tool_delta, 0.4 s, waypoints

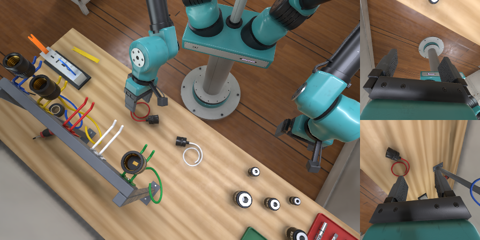R -141 631 265, -29 88 -38, -57 -48 -67, 62. L 363 607 136, 0 100 0, -91 0 42, 94. Camera 842, 0 95 30, 100 0 0

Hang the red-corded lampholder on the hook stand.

R513459551528505457500
